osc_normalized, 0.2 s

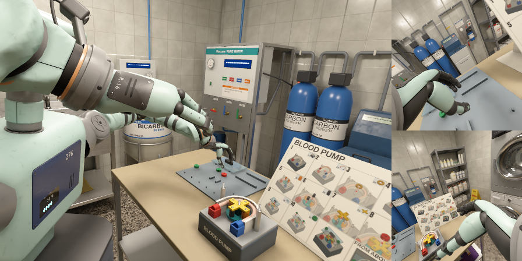R 373 -155 438, 22 80 -56, 96 -29 -4, 81, tips 13 -10 103, 18 89 104, 3 90 105. L 552 444 107, 32 -9 -94, -75 -64 -19, 36, tips 13 -15 105, 20 -63 105, 5 -64 105. Base. Camera 402 -474 516, 1 96 -28, 100 0 5

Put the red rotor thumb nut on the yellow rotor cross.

[0.000, 0.000, 0.000, 0.000, 0.000, 0.000, -1.00, 0.000, 0.000, 0.000, 0.000, 0.000, 0.000, 0.000, 0.000, 0.000, 0.003, 0.241, -0.137, -0.035, 0.172, 0.126, 0.12, 0.000, 0.000, 0.000, 0.000, 0.000, 0.000, 0.000, 0.000, 0.000, 0.000, 0.000, 0.000]
